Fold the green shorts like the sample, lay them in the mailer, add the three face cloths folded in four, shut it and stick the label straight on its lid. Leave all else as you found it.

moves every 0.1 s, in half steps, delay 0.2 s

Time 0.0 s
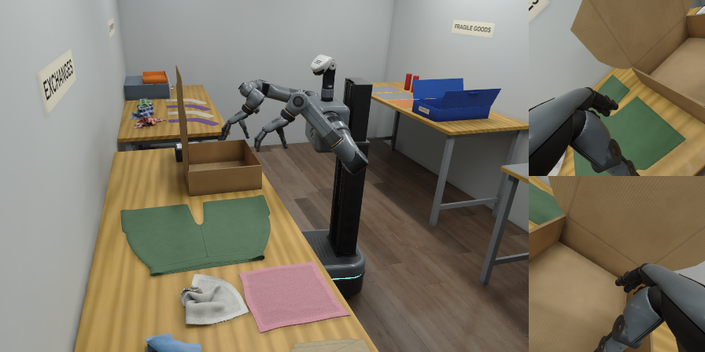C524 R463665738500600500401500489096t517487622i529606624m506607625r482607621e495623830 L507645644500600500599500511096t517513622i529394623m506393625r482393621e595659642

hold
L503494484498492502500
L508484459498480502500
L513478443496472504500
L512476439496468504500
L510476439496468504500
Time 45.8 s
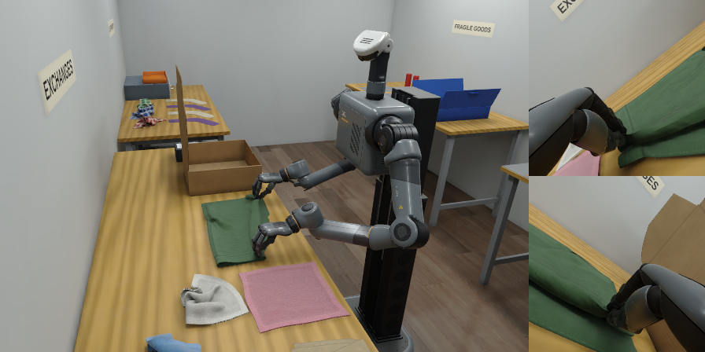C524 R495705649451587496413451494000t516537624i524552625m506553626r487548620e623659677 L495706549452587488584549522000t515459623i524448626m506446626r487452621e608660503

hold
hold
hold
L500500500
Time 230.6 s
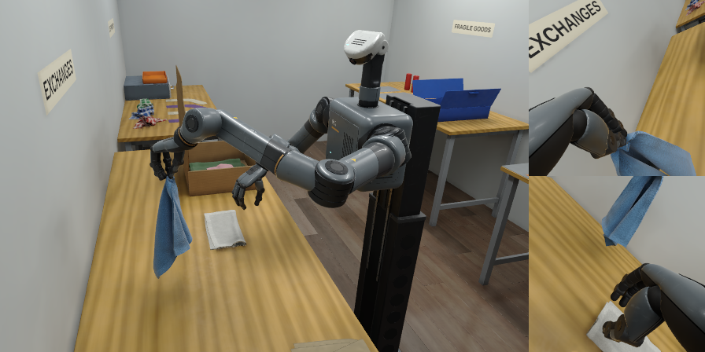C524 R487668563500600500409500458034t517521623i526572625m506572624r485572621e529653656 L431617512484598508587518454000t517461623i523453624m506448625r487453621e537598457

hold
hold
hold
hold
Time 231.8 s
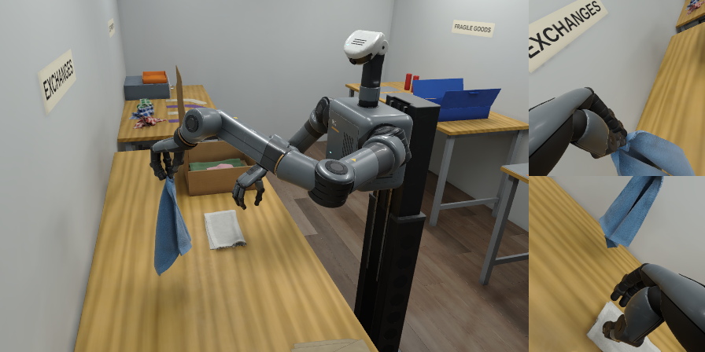C524 R487668563500600500409500458034t517521623i526572625m506572624r485572621e530653656 L431617512484598508587518454000t517461623i523453624m506448625r487453621e537598457

hold
hold
hold
hold
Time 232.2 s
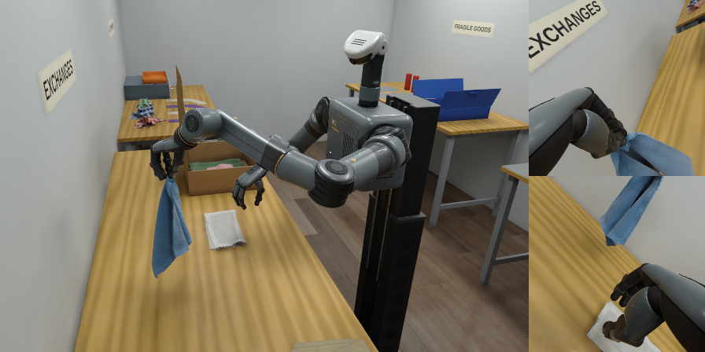C524 R487668563500600500409500458034t517521623i526572625m506572624r485572621e530653656 L431617512484598508587518454000t517461623i523453624m506448625r487453621e537598457

hold
hold
hold
hold
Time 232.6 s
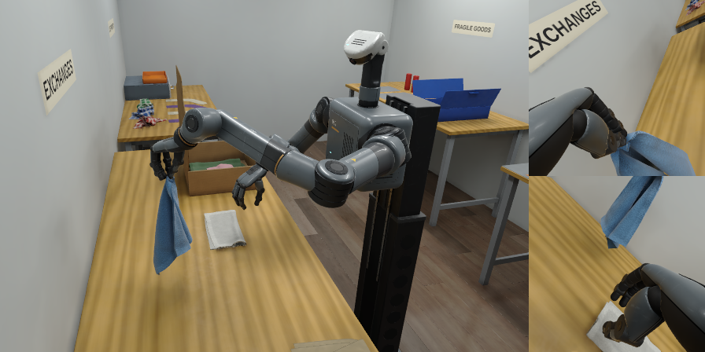C524 R487668563500600500409500458034t517521623i526572625m506572624r485572621e530653656 L431617512484598508587518454000t517461623i523453624m506448625r487453621e537598457

hold
hold
hold
hold
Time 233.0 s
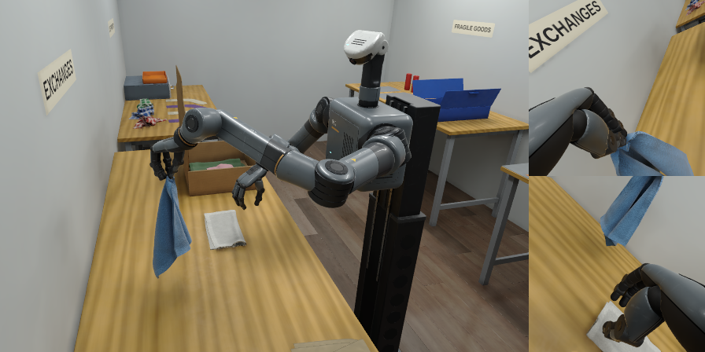C524 R487668563500600500409500458034t517521623i526572625m506572624r485572621e530653656 L431617512484598508587518454000t517461623i523453624m506448625r487453621e537598457

hold
hold
hold
hold
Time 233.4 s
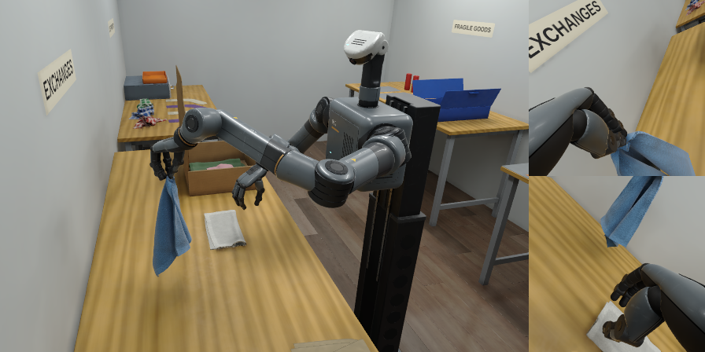C524 R487668563500600500409500458034t517521623i526572625m506572624r485572621e530653656 L431617512484598508587518454000t517461623i523453624m506448625r487453621e537598457

hold
hold
hold
hold
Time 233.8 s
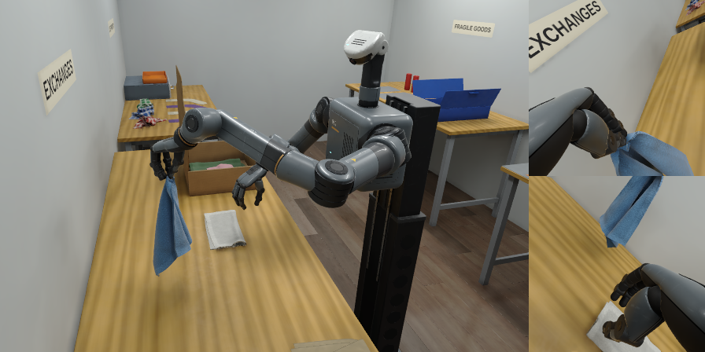C524 R487668563500600500409500458034t517521623i526572625m506572624r485572621e530653656 L431617512484598508587518454000t517461623i523453624m506448625r487453621e537598457

hold
hold
hold
hold
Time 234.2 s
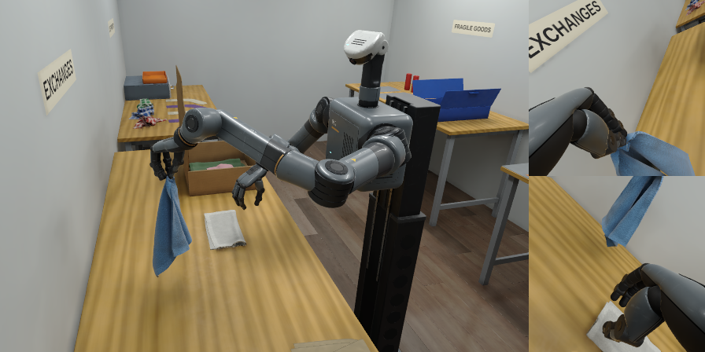C524 R487668563500600500409500458034t517521623i526572625m506572624r485572621e530653656 L431617512484598508587518454000t517461623i523453624m506448625r487453621e537598457

hold
hold
hold
hold
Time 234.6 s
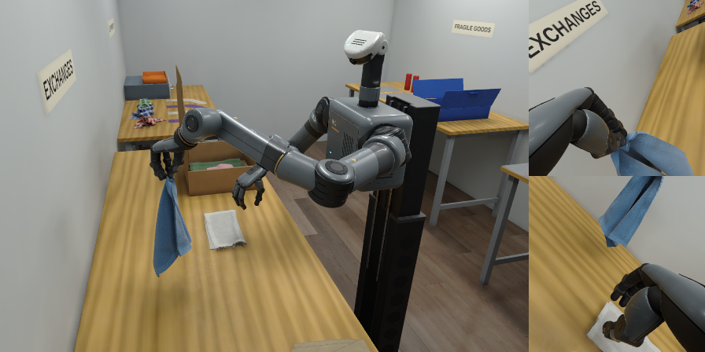C524 R487668563500600500409500458034t517521623i526572625m506572624r485572621e530653656 L431617512484598508587518454000t517461623i523453624m506448625r487453621e537598457

hold
hold
hold
hold
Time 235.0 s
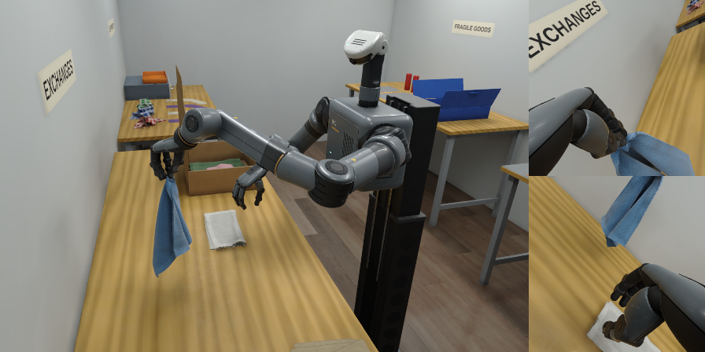C524 R487668563500600500409500458034t517521623i526572625m506572624r485572621e530653656 L431617512484598508587518454000t517461623i523453624m506448625r487453621e537598457

hold
hold
hold
hold
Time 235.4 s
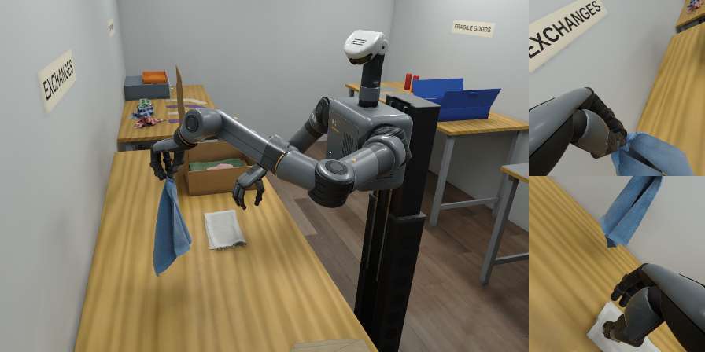C524 R487668563500600500409500458034t517521623i526572625m506572624r485572621e530653656 L431617512484598508587518454000t517461623i523453624m506448625r487453621e537598457

hold
hold
hold
L504516500
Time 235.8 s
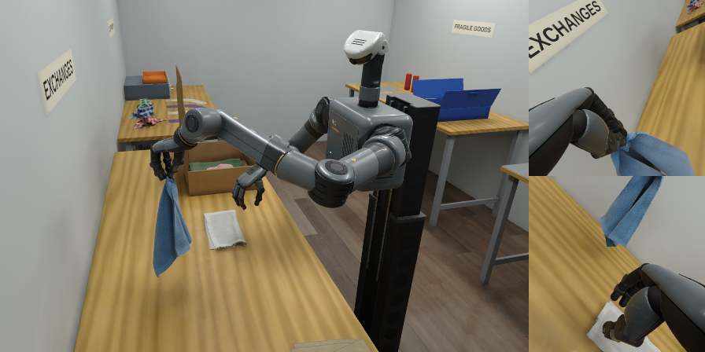C524 R487668563500600500409500458034t517521623i526572625m506572624r485572621e530653656 L431617512484598508587518454000t517461623i523453624m506448625r487453621e537598457

L508532497502500502500
L508540495502500504500e517516486
L509538493503500506500
L523534490
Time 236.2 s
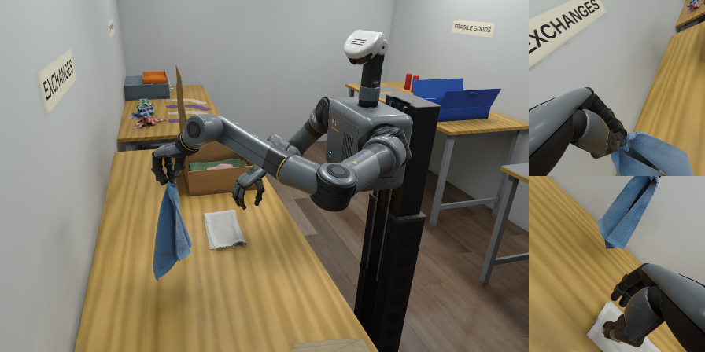C524 R487669563500600500409500458034t517521623i526572625m506572624r485572621e529654656 L432623511483598509587519455000t517461623i523453624m506448625r487453621e539601456

L535528485502500504500
L541524482
L543524482
L543526482502500502500
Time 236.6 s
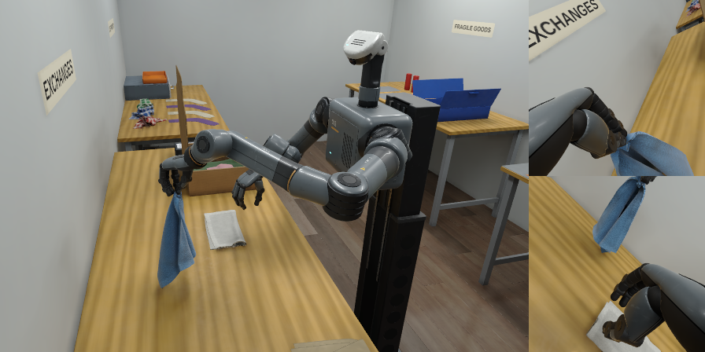C524 R487668563500600500409500458034t517521623i526572625m506572624r485572621e529654656 L438629508480597511586523455000t517461623i523453624m506448625r487453621e547604450

L541526482502500504500
L541526482
L541526482500502502500
L540534480
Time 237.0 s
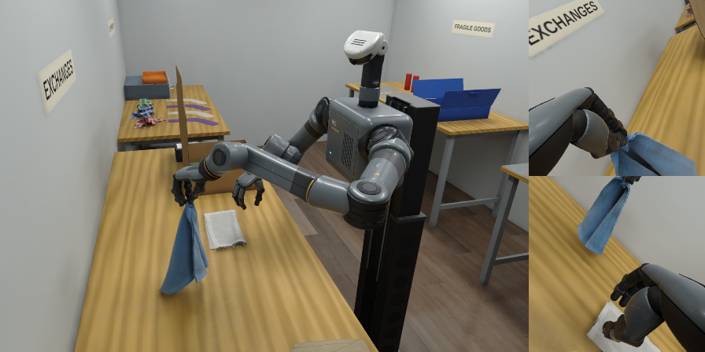C524 R487669563500600500409500458034t517521623i526572625m506572624r485572621e529654656 L447635504478597512586525456000t517461623i523453624m506448625r487453621e558606445

L540542480
L540544480
L540544480
L540546480
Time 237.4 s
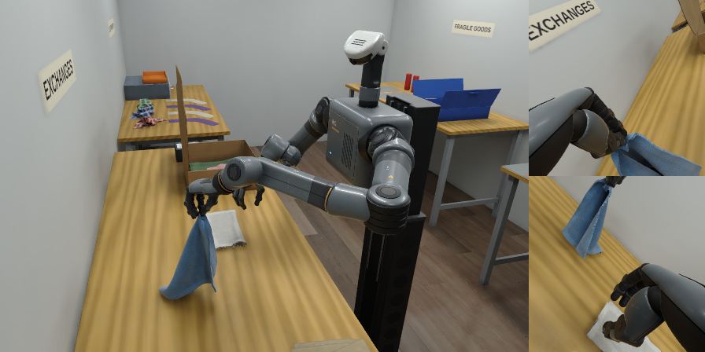C524 R487668563500600500409500458034t517521623i526572625m506572624r485572621e529654656 L456643499477597512586526455000t517461623i523453624m506448625r487453621e568607441

L540546480
L540544480
L540544480
L540546480e540484494
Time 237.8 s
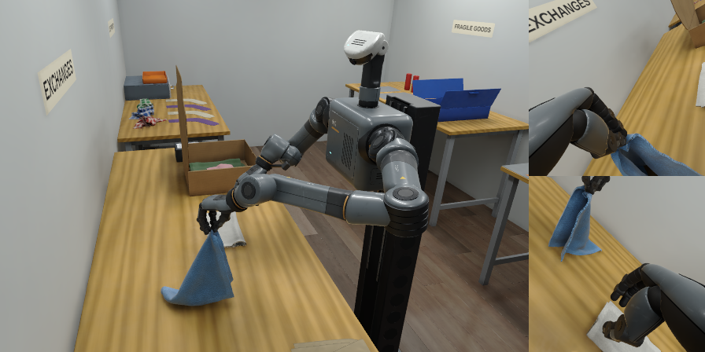C524 R487668563500600500409500458034t517521623i526572625m506572624r485572621e529654656 L465653495477597512585526455000t517461623i523453624m506448625r487453621e578606439

L541546482
L540544480
L540544480
L540542480500500498500
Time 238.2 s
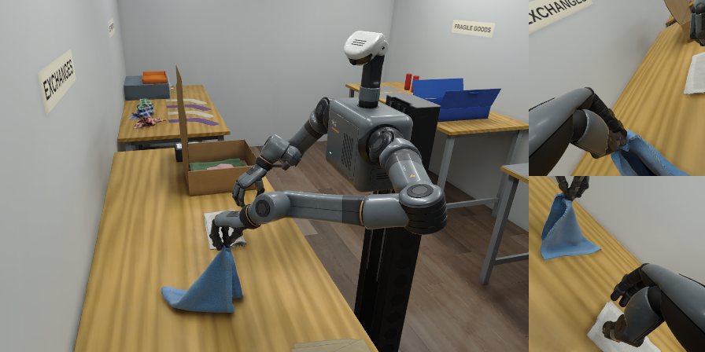C524 R487668563500600500409500458034t517521623i526572625m506572624r485572621e529654656 L474663491477597512586526455000t517461623i523453624m506448625r487453621e586603438

L539540482
L537540483498500498500
L539540482
L539540482500500496500
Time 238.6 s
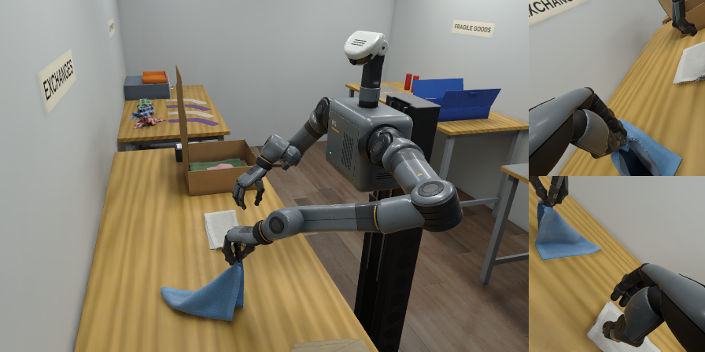C524 R487668563500600500409500458034t517521623i526572625m506572624r485572621e529654656 L482673486478597511586525455000t517461623i523453624m506448625r487453621e592602439

L538540480
L536538481
L537538483498500498500
L539538482
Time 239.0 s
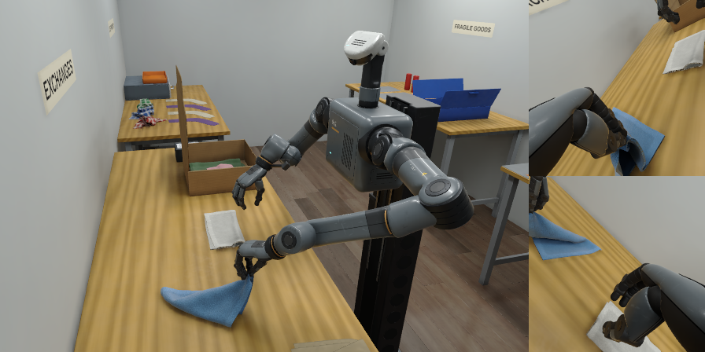C524 R487668563500600500409500458034t517521623i526572625m506572624r485572621e529654656 L491681482479597511586524455000t517461623i523453624m506448625r487453621e597600439

L538540480498500498500
L538540480500500496500
L539540482500500496500
L535534485498500496500
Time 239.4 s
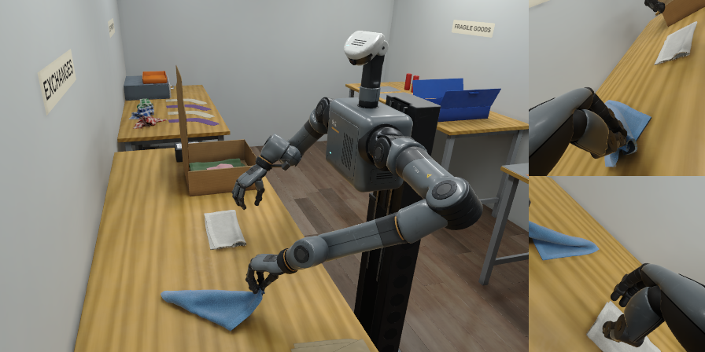C524 R487668563500600500409500458034t517521623i526572625m506572624r485572621e529654656 L499690478481598510587521455000t517461623i523453624m506448625r487453621e601601439

L533530487497500494500
L533530485495500492500
L533530485495500492500
L533530487497500492500
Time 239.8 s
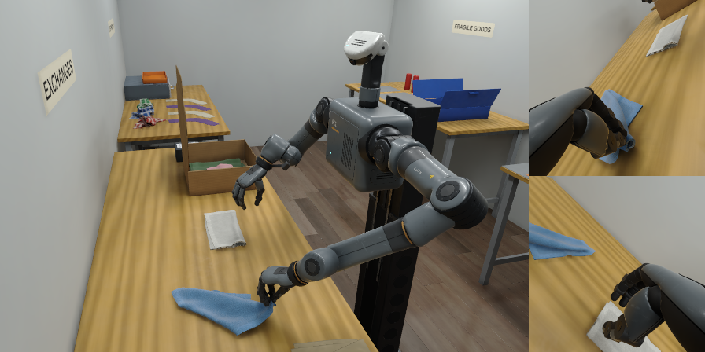C524 R487668563500600500409500458034t517521623i526572625m506572624r485572621e529654656 L507698474485599508587517455000t517461623i523453624m506448625r487453621e604601440

L531528487497500492500
L531528487495500492500
L531528487495500492500
L519516492
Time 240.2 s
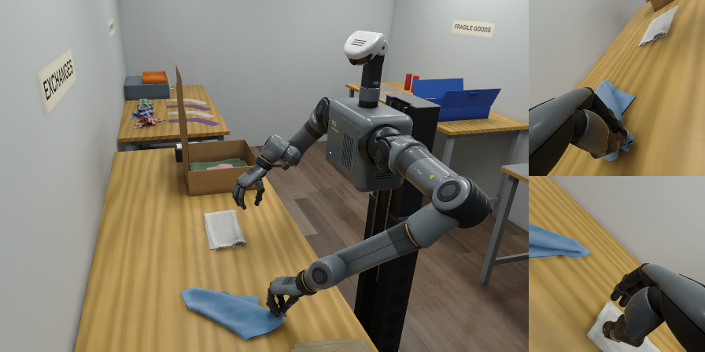C524 R487668563500600500409500458034t517521623i526572625m506572624r485572621e529654656 L514704471491599505588511454000t517461623i523453624m506448625r487453621e605601440

L506504497
hold
hold
R504506478500498500500t500499500i500501500m500501500r500501500 L503484494
R510512455500496500500 L507468485
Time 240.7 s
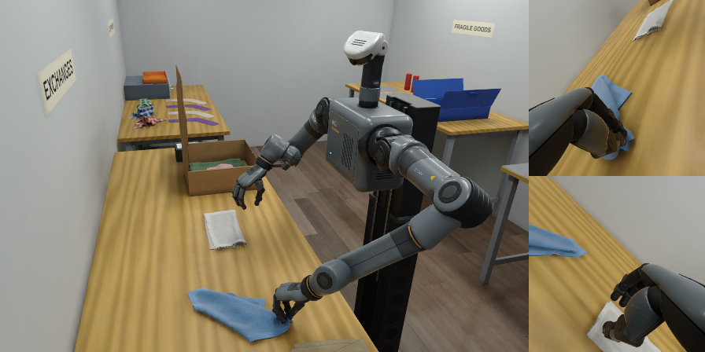C524 R487668563500600500409500458034t517521623i526572625m506572624r485572621e529654656 L517706470492600504588509454000t517461623i523453624m506448625r487453621e605601440

R511514447500494500500 L508464481
R511514447500492500500 L508464483
R511514449500492500500 L509464485
R511516449500494500500 L510464483
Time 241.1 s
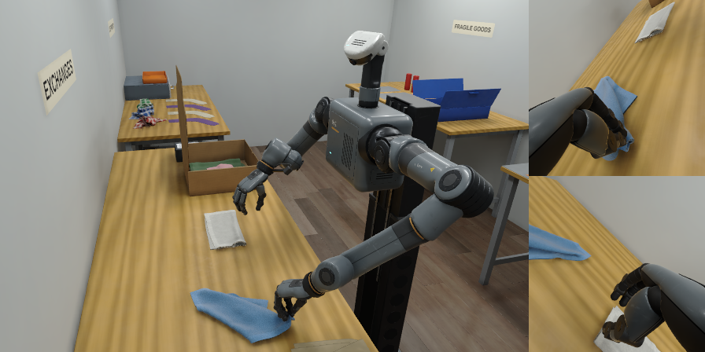C524 R488671554500600500411500455036t517521623i526573625m506573625r485573621e525656647 L518700466492600504588509454000t517461623i523453624m506448625r487453621e604590441

R513520441500494500500e484504455 L510464481
R514524430500492500500e483502449 L514466479
R513524424498490500500e485504445 L516466476
R513524424498490500500 L516466476
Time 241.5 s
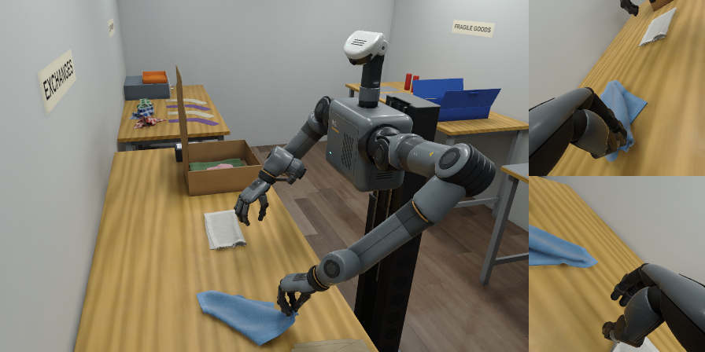C524 R491675541500600500413500450036t517520623i526573625m506573625r485573621e522658636 L520692462492600504588509454000t517461623i523453624m506448625r487453621e604579443

R513526426500490500500 L514466479e503460516
R513526428500492500500 L512468481
R512524435498494500500 L507480487
R509524443498494500500
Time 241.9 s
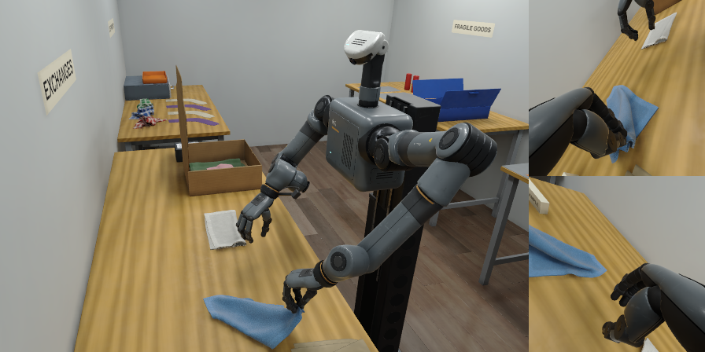C524 R493681525500600501417501444036t517520623i526573625m506573625r485573621e519658623 L523685457492600504588509454000t517461623i523453624m506448625r487453621e604570447

R507524447498494500500
R505524447
R505524447500496500500
R507524447500494500500e496492458
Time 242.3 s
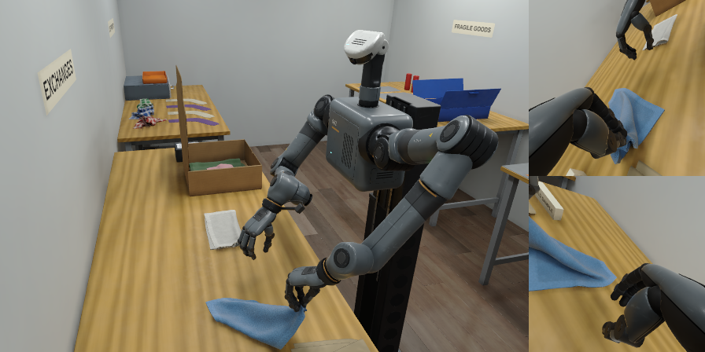C524 R495687512500600500420500440036t517520623i526573625m506573625r485573621e519658613 L524683456493600504588508454000t517461623i523453624m506448625r487453621e604569447

R507524447e496492460
R506522451498496500500
R503514470
hold
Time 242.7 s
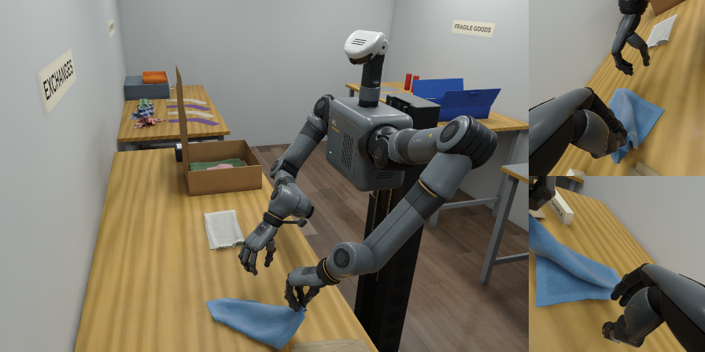C524 R496692500500600500422501438036t517520623i526573625m506573625r485573621e519657604 L524683456493600504588508454000t517461623i523453624m506448625r487453621e604569447

hold
hold
R518510480500496500500
R536522458500492500500
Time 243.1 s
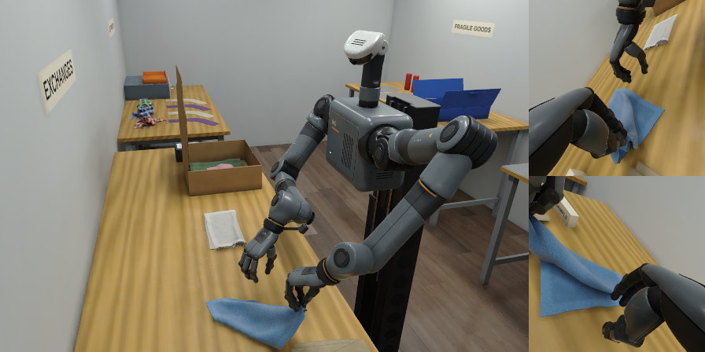C524 R497693497500600500422500437036t517520623i526573625m506573625r485573621e519657603 L524683456493600504588508454000t517461623i523453624m506448625r487453621e604569447

R542526452500492502500
R542526452500492502500e503486464
R542526454500490500500e484472461
R536524458500490500500e481468464
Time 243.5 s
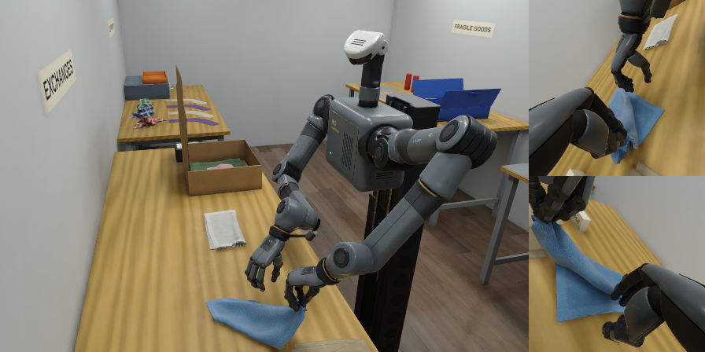C524 R504698489500600500426500433036t517520623i526573625m506573625r485573621e521655594 L524683456493600504588508454000t517461623i523453624m506448625r487453621e604569447

R522514476e488480477
R507504493e495492494
hold
hold
